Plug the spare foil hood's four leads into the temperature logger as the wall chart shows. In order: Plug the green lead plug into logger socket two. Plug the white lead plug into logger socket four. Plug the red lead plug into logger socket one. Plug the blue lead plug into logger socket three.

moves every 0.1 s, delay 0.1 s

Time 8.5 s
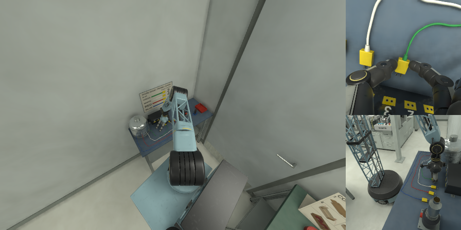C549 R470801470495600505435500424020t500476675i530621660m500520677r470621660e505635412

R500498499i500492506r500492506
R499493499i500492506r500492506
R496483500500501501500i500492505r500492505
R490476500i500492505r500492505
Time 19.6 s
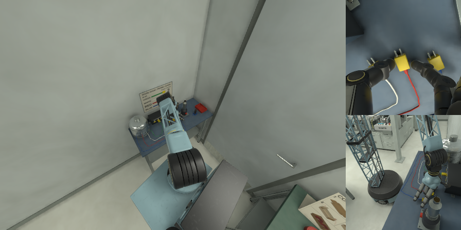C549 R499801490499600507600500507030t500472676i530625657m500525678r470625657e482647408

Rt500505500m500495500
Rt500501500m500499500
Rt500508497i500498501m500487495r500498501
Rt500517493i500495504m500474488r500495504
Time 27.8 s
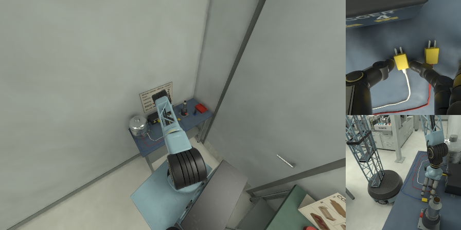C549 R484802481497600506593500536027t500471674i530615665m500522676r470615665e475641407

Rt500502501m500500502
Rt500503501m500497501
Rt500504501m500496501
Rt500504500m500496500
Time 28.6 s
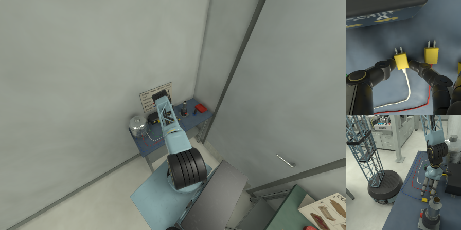C549 R484802481497600506593500536024t500473676i530622659m500521679r470622659e475641407

Rt500517493i500497502m500474488r500497502
Rt500524490i500493505m500465482r500493505
Ri500492506m500468483r500492506
R501501499t500523491i500494504m500468484r500494504
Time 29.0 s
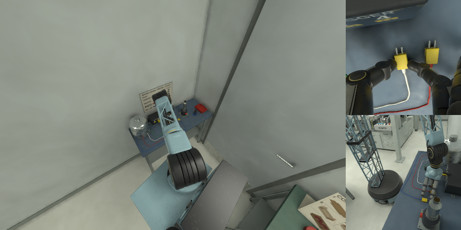C549 R484802481497600506593500536020t500475675i530614666m500518677r470614666e475641407

R501497499i500498502r500498502
R500488500
R496475502i500502499r500502499
R490471505e488476497
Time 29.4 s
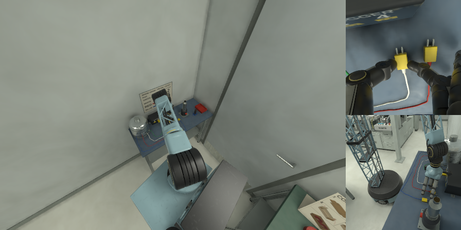C549 R484799480498600506593500536019t500475675i530608670m500518677r470608670e475639407

R483478507500500500500e484488496
R482492508
R486503507
R493507504
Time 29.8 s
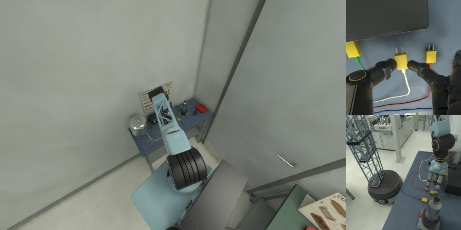C549 R478792483497600507593500536019t500475675i530607671m500518677r470607671e470633406

hold
hold
R500500500
hold
hold
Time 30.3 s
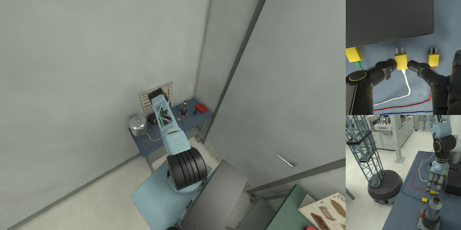C549 R477793484498600506593500536019t500475675i530607671m500518677r470607671e469636405

R499500503
R498499505
R496499508
R494500510
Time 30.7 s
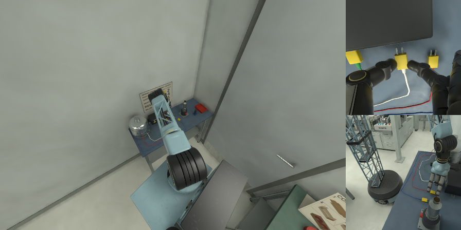C549 R476793485497600507593500536019t500475675i530607671m500518677r470607671e469637405

R494501510500501500500
R495500509
R496499506
R497499504
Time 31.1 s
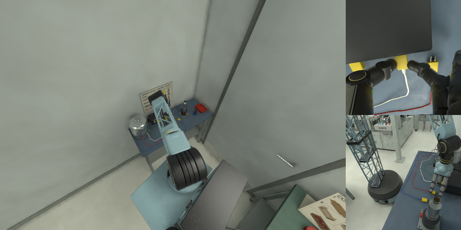C549 R474794489498600506594500535019t500475675i530607671m500518677r470607671e469641405

hold
hold
R499500502
R501500499
R504500494
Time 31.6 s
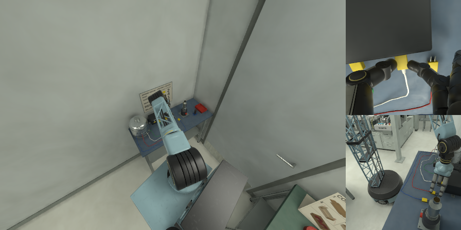C549 R474793489498600506594500535019t500475675i530607671m500518677r470607671e469641405

R506500490
R507499489
R505499493
R503500496
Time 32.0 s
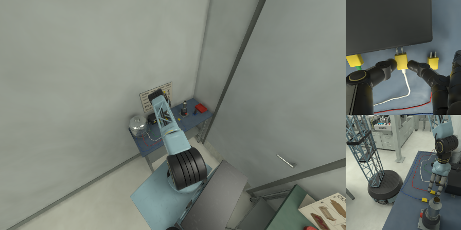C549 R476793486497600507594500535019t500475675i530607671m500518677r470607671e469637405

R501501498499500500500
hold
hold
R500499502
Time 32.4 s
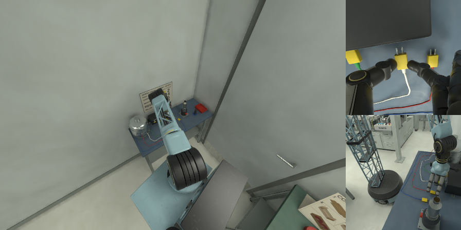C549 R477794485497600506594500535019t500475675i530607671m500518677r470607671e469637405

R500499506
R499499509
R498500511
R497500511
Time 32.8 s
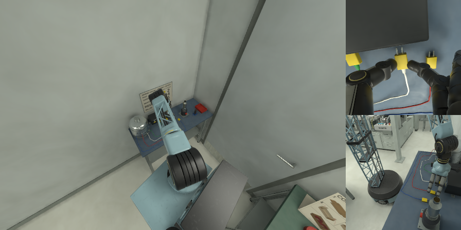C549 R477793486497600506594500535019t500475675i530607671m500518677r470607671e470639406

R497500509
R497500506
hold
R498499503
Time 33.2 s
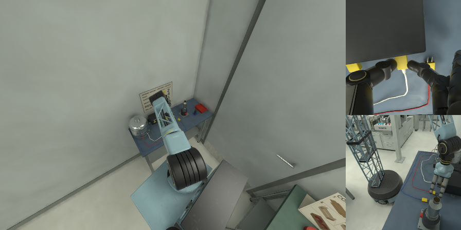C549 R475794490497600506594500535019t500475675i530607671m500518677r470607671e470642405

hold
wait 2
R498500504
R496500506
R495500508
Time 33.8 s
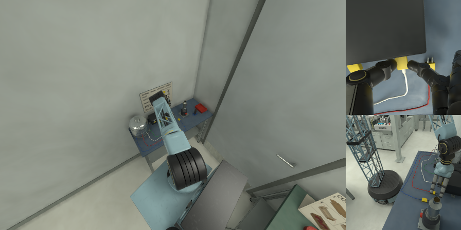C549 R475793491497600506594501535019t500475675i530607671m500518677r470607671e470643406

R494499510
R494500509
R494500510
R495500509
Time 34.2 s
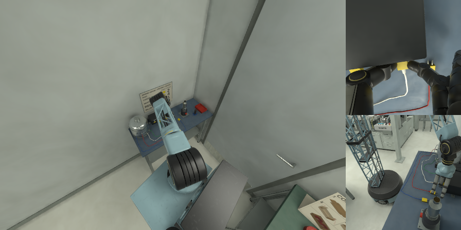C549 R474793493497600505594501535019t500475675i530607671m500518677r470607671e470645406

R498500506501500500500
R500499502
R502499499
R502500499
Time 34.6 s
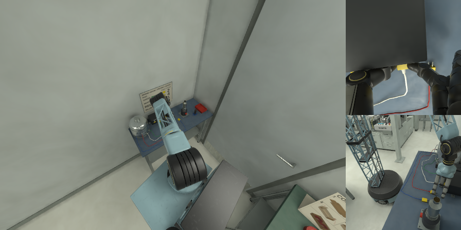C549 R473793493497600505593501536019t500475675i530607671m500518677r470607671e471645405

R501500499
hold
hold
Rt500512496i500501500m500483493r500501500
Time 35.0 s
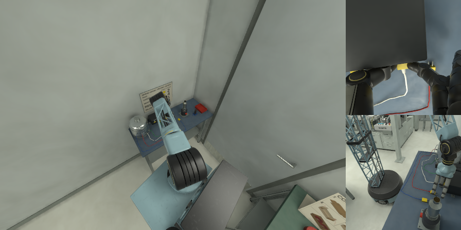C549 R474793493497600506594501535019t500475675i530607671m500518677r470607671e471644405

Rt500501500m500499500
Rt500499500m500501500
R501500499i500501500r500501500
Rt500500499i500498502r500498502
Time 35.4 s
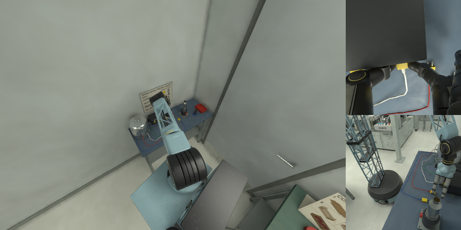C549 R474793493497600506594501535023t500473676i530607671m500520677r470607671e471644405

Rt500500499m500501500
Rt500498500i500499501m500502500r500499501
Rt500498500m500503500
Rm500502500
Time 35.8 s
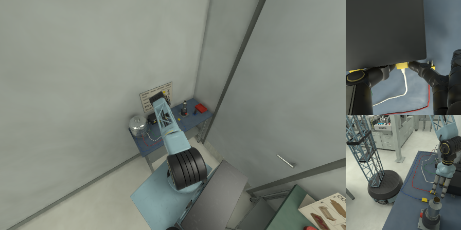C549 R474793492497600506594501535026t500471675i530605672m500521677r470605672e470644405

Ri500502499m500501500r500502499
Ri500503498m500501500r500503498
Rt500501500i500509493m500503500r500509493
Ri500511492r500511492
Ri500509493m500503500r500509493
Ri500514488m500502501r500514488
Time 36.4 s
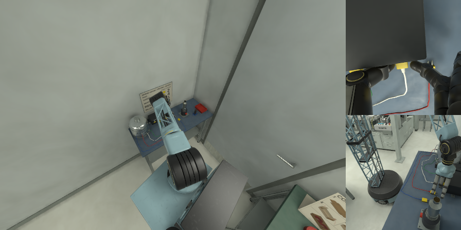C549 R474793492497600506594500535030t500471675i530612667m500524677r470612667e470644405

R500499500i500509492r500509492
R502495498
R506489496t500498500m500502500
R516481495500503500500i500502499m500502500r500502499
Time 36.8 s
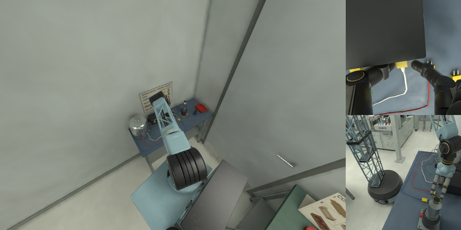C549 R475792492497600506594500535032t500471675i530623658m500526678r470623658e470643405

R528478494500507500500
R541487495500510500500i500501499r500501499
R546500496500511500500m500501500
R540512497500510500500
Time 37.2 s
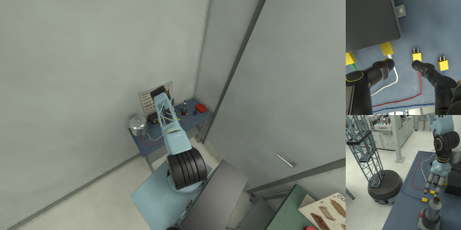C549 R487786490498600507597500526035t500469675i530624658m500528678r470624658e473633407

R525514499500507500500
R511510499
hold
hold
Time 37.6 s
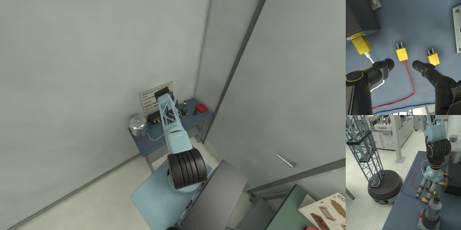C549 R496790489498600507598501518036t500469675i530624657m500529678r470624657e480636408

hold
R500505500
R500511500
R501519500
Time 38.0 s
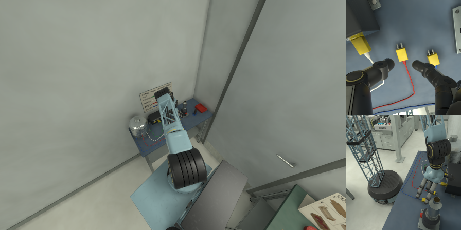C549 R496792490498600507598500518036t500469675i530624657m500529678r470624657e480636408

R501522500
R500522500
R499517500
R500511500
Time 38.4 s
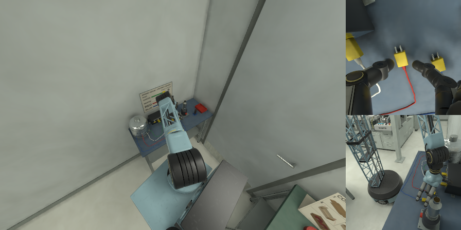C549 R496800490498600507598500518036t500469675i530624657m500529678r470624657e481645408

R500506500
R500503500
hold
Rt500500501
hold
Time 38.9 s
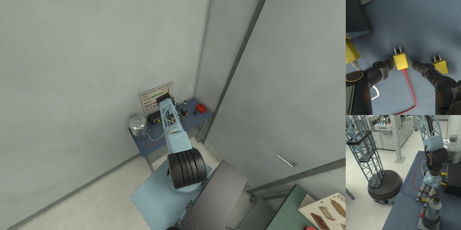C549 R496802490498600507598500518035t500470676i530624657m500528678r470624657e482648408

hold
Rm500501501
R500502500t500501500m500499500
Rt500505500m500496500
hold
Rm500496500
Rt500505500m500496500
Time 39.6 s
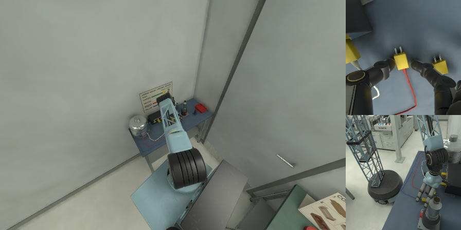C549 R496802490498600507598501518029t500472676i530624657m500525678r470624657e482648408

R500501499t500505500m500496500
Rt500505500m500496500
R500502500500500499500t500501500m500499500
Rt500501499i500497503m500497499r500497503
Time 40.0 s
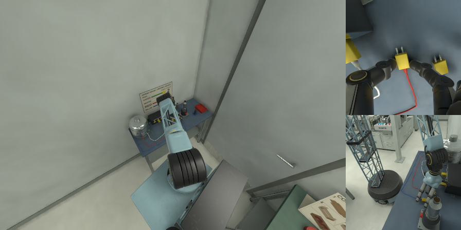C549 R496801490498600507598501518024t500475676i530624657m500523678r470624657e482647408

Ri500495504r500495504
Rt500503499i500494505m500496499r500494505
Ri500494505r500494505
hold
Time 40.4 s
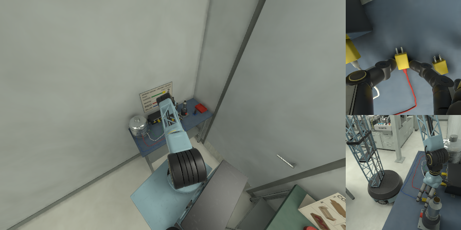C549 R496802490498600507598501518024t500474676i530619661m500522678r470619661e482648408

hold
R500497499t500508498i500498501m500489497r500498501
R499492499t500516495i500495503m500478491r500495503
R493480497t500524491i500492505m500467484r500492505
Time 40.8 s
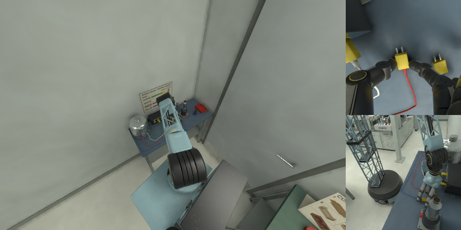C549 R496801489498600507598500518022t500475676i530616664m500521678r470616664e482647408

R486471492500499500500t500524490i500492505m500466483r500492505
R474464486500497500500i500492505r500492505
R464466480499495500500i500492505r500492505e467457493
R455473477499495500500i500492504r500492504
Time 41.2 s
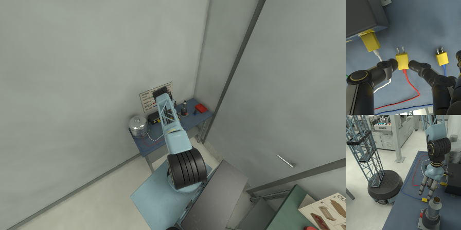C549 R489790486498600507598500520019t500477675i530607670m500520677r470607670e477635408

R451484474499494499500i500492504r500492504
R449494472499494499500i500493504r500493504
R447499471500494500500
R447504471500494500500i500496502r500496502
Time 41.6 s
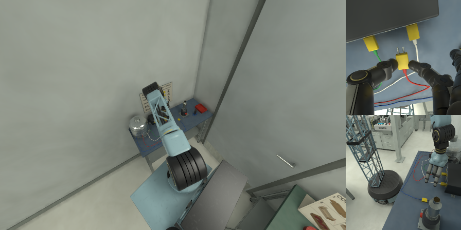C549 R470784475498600507596500528019t500477675i530598675m500520677r470598675e462623403

R449510472499494500500
R455517477499495500500
R463521483499496500500
R477519491500497500500
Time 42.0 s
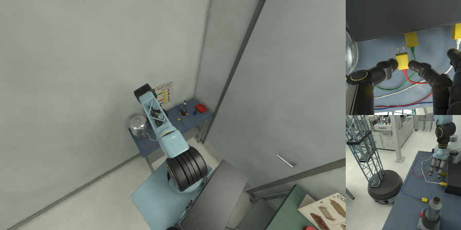C549 R450789465498600506594500535019t500477675i530595676m500520677r470595676e450623398

R488514497
R497507501
hold
hold
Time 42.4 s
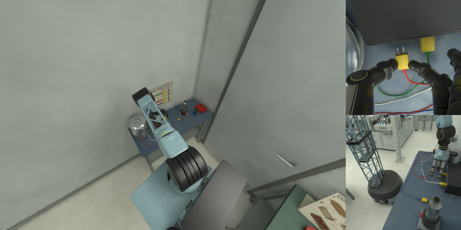C549 R445794464498600506593500537019t500477675i530595676m500520677r470595676e446628396

hold
R498499503500501501500
R496500507
R495500509
R494500509
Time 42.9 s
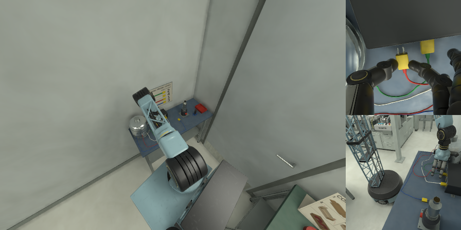C549 R444794465497600506593501536019t500477675i530595676m500520677r470595676e447629396

R494499508500501500500
R494500508
R494500508500500500500
R494500510
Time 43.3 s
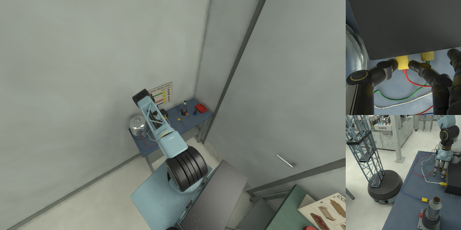C549 R442794469497600506593501535019t500477675i530595676m500520677r470595676e446632396

R494499510
R494500509
hold
hold
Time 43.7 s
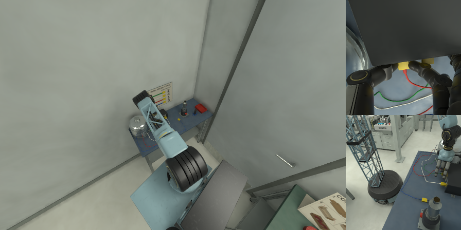C549 R441794471497600505593501536019t500478675i530595676m500520677r470595676e446634396

R500500501
R502500498
R502500498
hold
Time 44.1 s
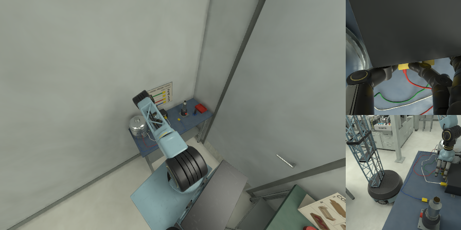C549 R441794471497600506593501536019t500478675i530595676m500520677r470595676e446634396

R501500498
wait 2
Rt500511496m500482493
Rt500501500m500499500
Rt500499500m500501500
hold
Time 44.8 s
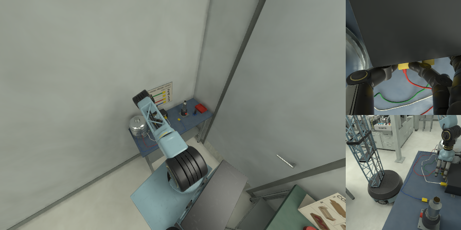C549 R441794471497600506593501536021t500477675i530595676m500521677r470595676e446633395

Rt500500499
Rt500499500m500501500
Rt500498500m500502500
Rt500498500
Rt500498500
Rt500499500
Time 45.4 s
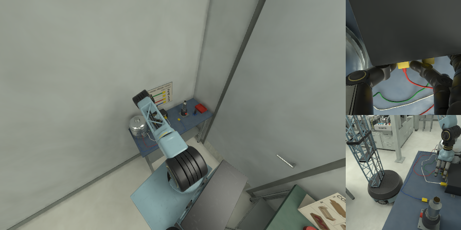C549 R441794470497600506593501536027t500473676i530595676m500524678r470595676e446633395

hold
Rt500501500
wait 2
R502496498
R505491497t500499500m500501500
R514485499500502500500t500495500i500511494m500505500r500511494
R526482502500504500500t500491500i500520489m500509500r500520489
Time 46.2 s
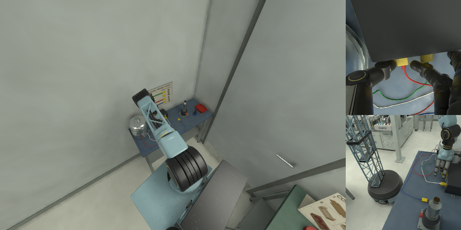C549 R442792469497600506593501536027t500474675i530595676m500524678r470595676e446631395

R539483509500506500500t500491500i500520489m500509500r500520489
R549487514499507500500i500515490r500515490
R554492517499508500500t500496500i500512491r500512491
R555495518500509500500i500509493m500502500r500509493
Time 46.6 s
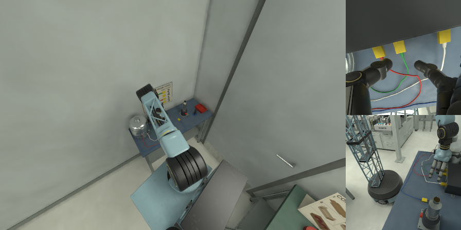C549 R459786473497600506596501528045t500465676i530616664m500533678r470616664e453624399

R555497518500509500500i500507495r500507495
R555499517500509499500
R555500517500509499500i500501499r500501499
R554500517500509500500
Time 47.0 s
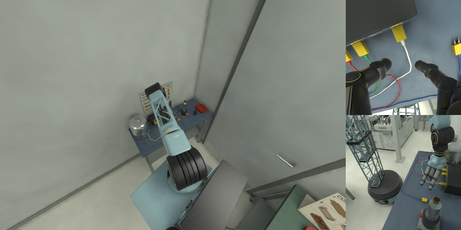C549 R481785480499600506599500515048t500464676i530623658m500534678r470623658e466625404

R555503517500508500500
R555506517501508500500i500502498r500502498
R553511516501508499500
R549514515500508499500
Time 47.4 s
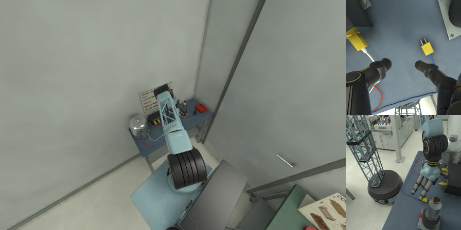C549 R503786487499600507600501503048t500464676i530623659m500535678r470623658e479630408

R538512512500506500500e521526503
R527509508501504500500e516517502
R513504504501502500500
hold
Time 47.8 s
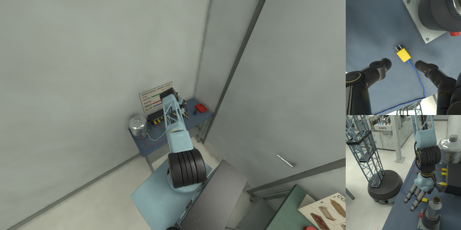C549 R517791491500600506600500496048t500464676i530623659m500535678r470623659e489639410

hold
hold
hold
R500504500
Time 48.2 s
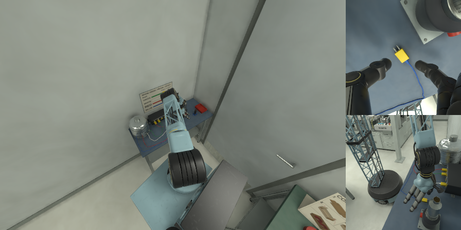C549 R517791491500600507600500496048t500464676i530623659m500535678r470623659e490640410

R500510501
R499519501500501500500
R499523501
R499522500
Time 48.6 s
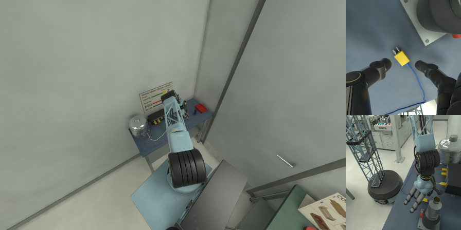C549 R517796492500600506600500495048t500464676i530623659m500535678r470623659e491644410

R500517500
R500511500
R500506500
R500503500
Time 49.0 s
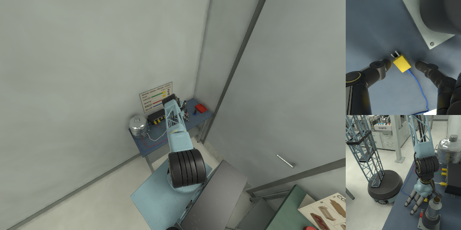C549 R517802492500600507600500495048t500464676i530623659m500534678r470623659e492652409

Rm500500501
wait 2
R500501500t500503501i500502498m500498501r500502498
R500500500t500501500m500498500
Rt500505499i500499501m500493498r500499501
